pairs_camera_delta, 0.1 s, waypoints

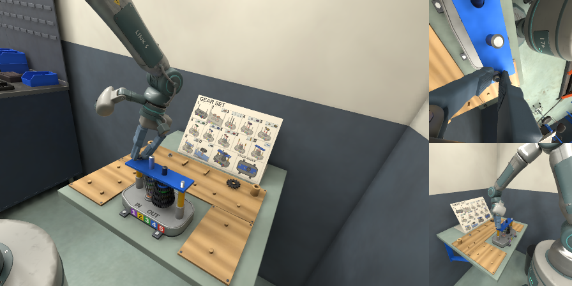R -242 38 616, -42 86 27, -77 -18 -61, 15. Base. Camera 503, 16 -88 -45

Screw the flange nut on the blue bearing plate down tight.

position x=+0 y=+1 z=+1 rotation rx=+0.2 ry=-0.2 rz=-0.3 grip=-8 | base forward=+0 left=+0 turn_left=+0.0
